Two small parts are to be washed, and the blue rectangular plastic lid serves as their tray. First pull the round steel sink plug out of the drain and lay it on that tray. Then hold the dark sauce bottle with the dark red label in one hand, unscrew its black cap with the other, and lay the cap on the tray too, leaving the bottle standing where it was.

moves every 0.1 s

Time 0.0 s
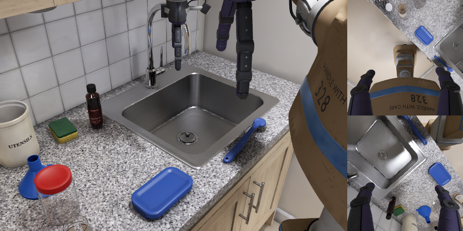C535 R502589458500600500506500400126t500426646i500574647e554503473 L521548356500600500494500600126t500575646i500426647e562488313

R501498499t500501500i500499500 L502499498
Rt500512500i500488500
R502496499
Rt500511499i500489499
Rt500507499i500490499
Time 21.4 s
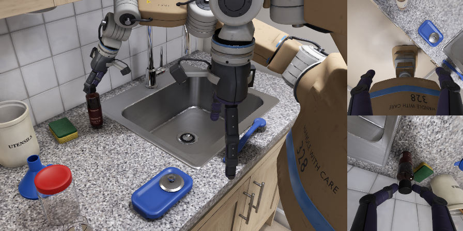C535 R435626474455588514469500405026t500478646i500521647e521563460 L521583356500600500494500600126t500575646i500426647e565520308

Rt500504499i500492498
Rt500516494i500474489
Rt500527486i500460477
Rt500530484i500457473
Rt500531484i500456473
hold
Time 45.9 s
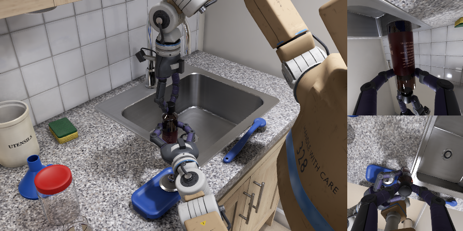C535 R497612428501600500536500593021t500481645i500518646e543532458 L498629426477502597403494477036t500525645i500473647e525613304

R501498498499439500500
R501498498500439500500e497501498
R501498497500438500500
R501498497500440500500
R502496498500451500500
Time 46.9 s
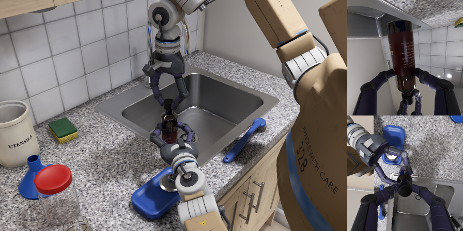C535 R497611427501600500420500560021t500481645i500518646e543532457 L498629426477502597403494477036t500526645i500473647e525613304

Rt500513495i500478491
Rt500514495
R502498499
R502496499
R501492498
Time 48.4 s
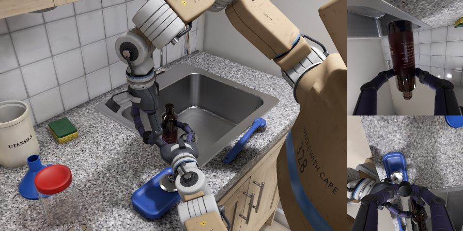C535 R485621401505600503441500581021t500481645i500518646e527538433 L498629426477502597403494477036t500526645i500473647e525613304

R507545468501513500500t500528486i500460476
R506546475501512499500t500531484i500456472
R504546481501511499500t500530484
R503543486501509500500
R502537490501506500500
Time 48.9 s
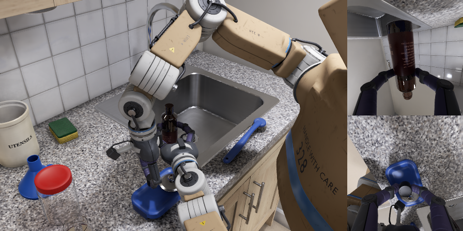C535 R487645390507600505458499591020t500481645i500518646e516553426 L498629426477502597403494477036t500526645i500473647e525613304

R501528493500504500500
R501519495t500527486i500459475
R501511497t500522490i500466482
R501504498t500516494i500474488
Rt500513496i500478491
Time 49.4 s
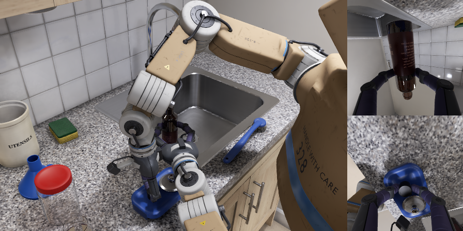C535 R487653389508600505460499592021t500481645i500519646e514559424 L498629426477502597403494477036t500526645i500473647e525613304

Rt500513495
hold
hold
R502501499
R502504499
R501505499
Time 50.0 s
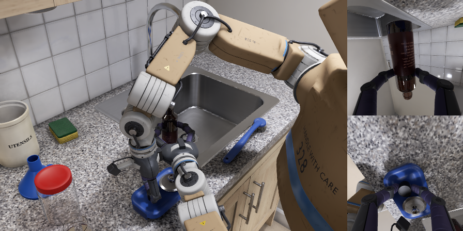C535 R487654389507600504460499592022t500480646i500518646e513560424 L498629426477502597403494477036t500526645i500473647e525613304

R501503499t500511496i500483494
Rt500504499i500494498
Rt500499500i500501500
Rt500497500i500503500
Rt500495500i500504500
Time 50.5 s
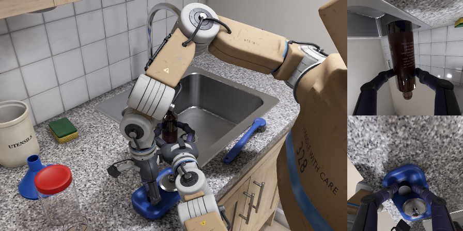C535 R487655388507600504460499592026t500478646i500521647e513561424 L498629426477502597403494477036t500526645i500473647e525613304

Rt500495500i500505500
Rt500497500
hold
hold
hold
R501495500t500498500i500502500
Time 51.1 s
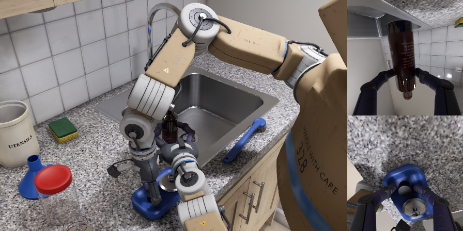C535 R487655388507600504460499592035t500474646i500526647e513561424 L498629426477502597403494477036t500526645i500473647e525613304

R502489500
R502479500
R502470502
R503461505
R504454507500501500500
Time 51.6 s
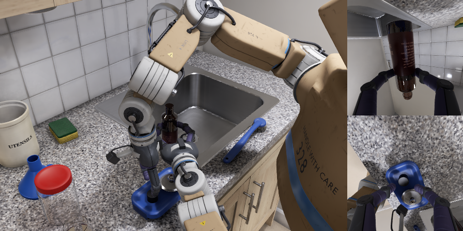C535 R487644390507600504460499592039t500472646i500527647e516554426 L498629426477502597403494477036t500526645i500473647e525613304

R506452510500504501500 Li500547471
R506454513499509501500
R507461516498516501500e515479519
R507469517497521502500e516481522
R507474518497527503500e515487527
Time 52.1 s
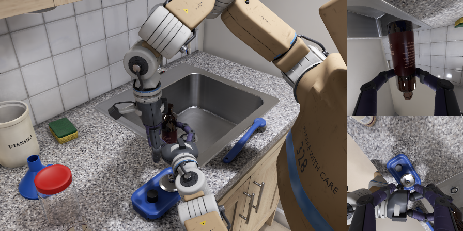C535 R489623397505600500480501598039t500472646i500527647e525541436 L498629426477502597403494477036t500527645i500474646e525613304

R508478518496530503500e514493530
R508478519495532502500e517492530
R508479519495532502500e518493529
R507478518494532501500e516497529
R507479518494532500500e518497527
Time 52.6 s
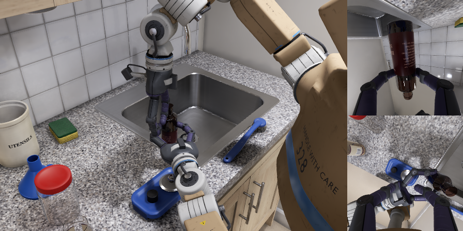C535 R492612407497599490534510594039t500472646i500527647e534537452 L498629426477502597403494477036t500527645i500474646e525613304

R507481518493532500500e520497525
R508485516493532499500
R507488514492532498500
R506491513492532497500
R505494512491531497500
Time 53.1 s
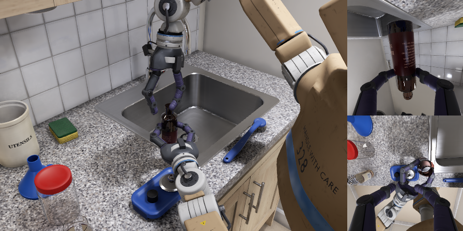C535 R495605415491597479579520558039t500472646i500527647e543539466 L498629426477502597403494477036t500527645i500474646e525613304

R505496511491531497500 Lt500468487i500545473
R505497511491530496500
R506498511490530496500e512513520
R505498510490530495500
R505497510489530494500
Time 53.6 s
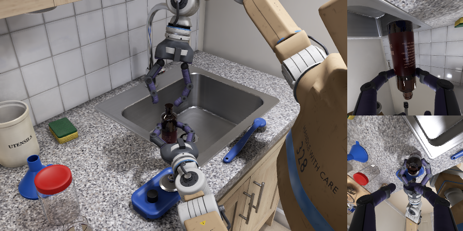C535 R496604421483594470598519505039t500472646i500527647e549546478 L498629426477502597403494477036t500527645i500474646e525613304

R505497511488530493500
R505498510488529493500
R505501509489526494500
R505504508491522495500
R504509505494516496500
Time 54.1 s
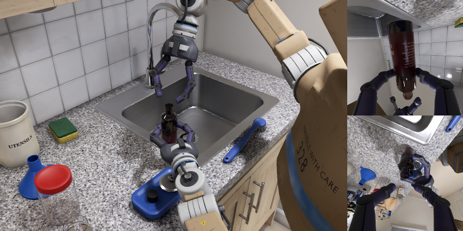C535 R498605427476589461590505456039t500472646i500527647e556556487 L498629426477502597403494477036t500527645i500474646e525613304

R503514503496511497500
R501516500
R502517499
R502512499
R502508499
